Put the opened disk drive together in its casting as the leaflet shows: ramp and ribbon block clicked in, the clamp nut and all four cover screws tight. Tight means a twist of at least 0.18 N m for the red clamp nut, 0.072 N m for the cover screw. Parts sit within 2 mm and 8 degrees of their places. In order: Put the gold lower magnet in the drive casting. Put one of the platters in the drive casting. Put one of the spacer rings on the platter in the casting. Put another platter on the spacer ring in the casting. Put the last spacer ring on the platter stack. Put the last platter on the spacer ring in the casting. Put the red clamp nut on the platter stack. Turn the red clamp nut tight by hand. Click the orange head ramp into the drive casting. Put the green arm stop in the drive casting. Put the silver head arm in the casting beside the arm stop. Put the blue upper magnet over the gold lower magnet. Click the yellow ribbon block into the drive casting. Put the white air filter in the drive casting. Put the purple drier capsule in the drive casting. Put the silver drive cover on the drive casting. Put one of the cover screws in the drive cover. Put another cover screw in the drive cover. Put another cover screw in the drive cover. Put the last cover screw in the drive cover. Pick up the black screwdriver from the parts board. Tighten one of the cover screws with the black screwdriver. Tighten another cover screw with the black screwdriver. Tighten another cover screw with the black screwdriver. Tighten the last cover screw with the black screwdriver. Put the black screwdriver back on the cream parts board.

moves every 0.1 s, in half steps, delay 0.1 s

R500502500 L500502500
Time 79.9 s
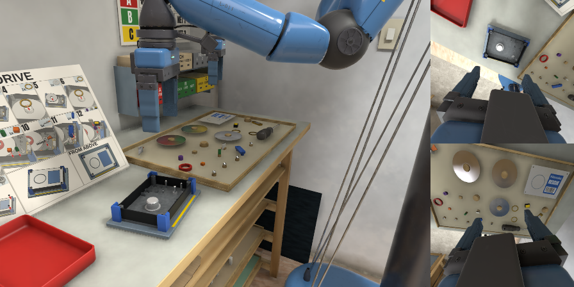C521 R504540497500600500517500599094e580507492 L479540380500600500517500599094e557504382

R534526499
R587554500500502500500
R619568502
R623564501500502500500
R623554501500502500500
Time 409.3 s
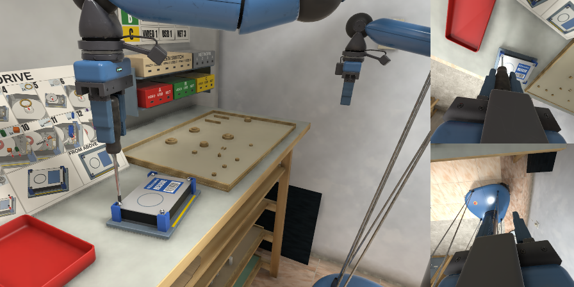C521 R611555488499600500538500592045e684504456 L459545369500600500508500600030e539485371

L502506499500386500500
L500508500500386500500
L500508500500384500500
L500506500500384500500
L502506499500384500500
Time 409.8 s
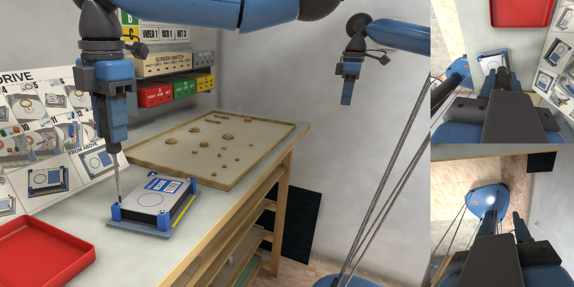C521 R611555488499600500538500592045e684504456 L459545369500600500415500553030e539485371

L502506499500386500500
L502508499500386500500
L500508500500384500500
L500506500500384500500
L500506500500386500500
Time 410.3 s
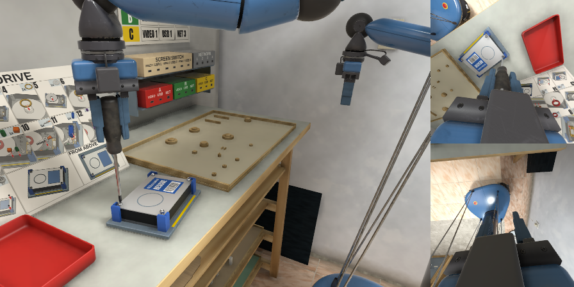C521 R611555488499600500538500592045e684504456 L460545369501600500414501449030e539485371

L501508502498386501500
L501508502498392501500
L500510500500432500500
L500514500
L500516500
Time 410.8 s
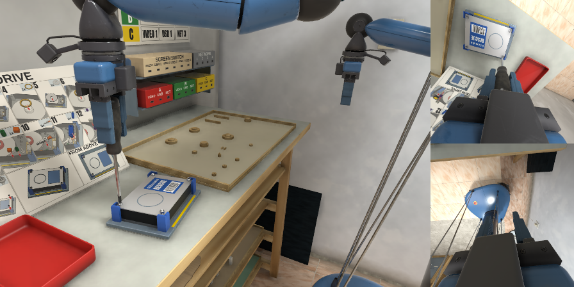C521 R611555488499600500538500592045e684504456 L460546369500600500481500402030e539485371

L502516499500508500500
L502516499500548500500
L502516499500592500500
L500514500500612500500
L500514500500616500500
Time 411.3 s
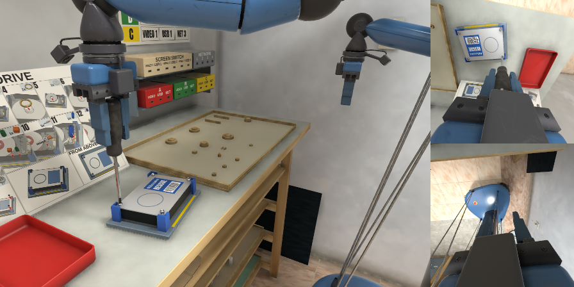C521 R611555488499600500539500592045e684504456 L460546369500600500439500421030e539485371

L500514500500616500500
L500514500500616500500
L500514500500616500500
L500514500500618500500
L500514500499618498500
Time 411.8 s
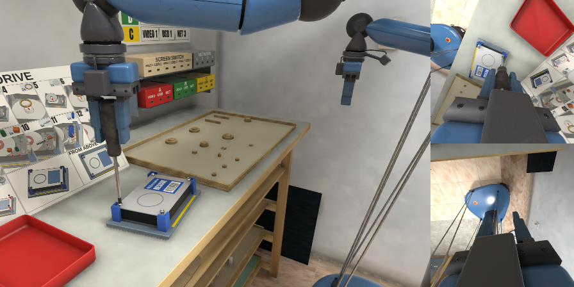C521 R611555488499600500538500592045e684504456 L460546369500600500402500518030e539485371

L500514500499616498500
L500514500500616500500
L500514500500616500500
L500514500500616500500
L500514500500616500500
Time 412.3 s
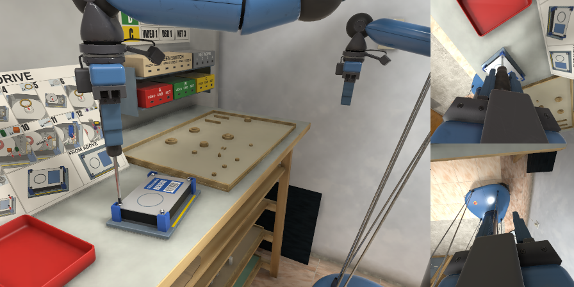C521 R611555488499600500538500592045e684504456 L459546370500600500471500596030e539485371

L500514500500616500500
L500514500500616500500
L500514500500616500500
L500514500500618500500
L500514500500618500500
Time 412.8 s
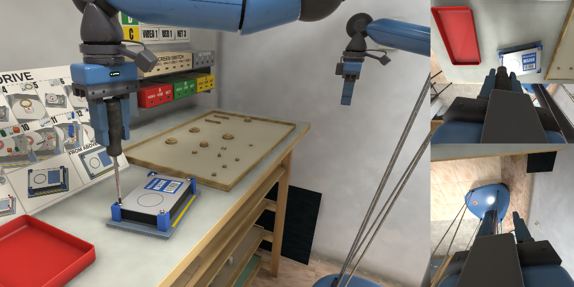C521 R611555488499600500538500592045e684504456 L460546370500600500571500570030e539485371

L500514500500616500500
L500514500500616500500
L500514500500608500500
L500514500500568500500
L500514500500524500500
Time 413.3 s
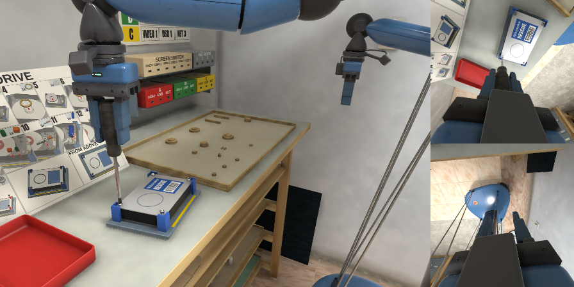C521 R611555488499600500538500592045e684504456 L460546370500600500597500475030e539485371

hold
hold
L500506500
L500500500500494500500
L500498500500452500500
L500502500500408500500
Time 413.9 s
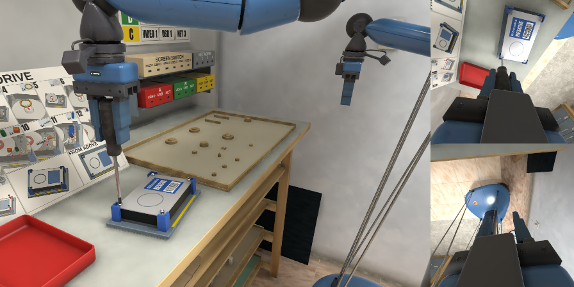C521 R611555488499600500539500592045e684504456 L460546370500600500596500473030e539485371

L502504499500390500500
L500504500500386500500
L500506500500384500500
L500508500500384500500
L500508500500386500500
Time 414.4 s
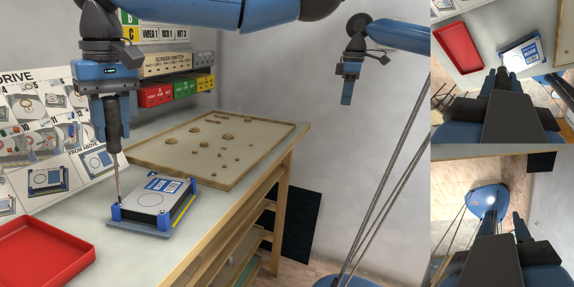C521 R611554488499600500538500592045e684504456 L459545370500600500575500566030e539485371

L500506500500386500500
L500506500500384500500
L502506499500384500500
L502506499500386500500
L500508500500386500500
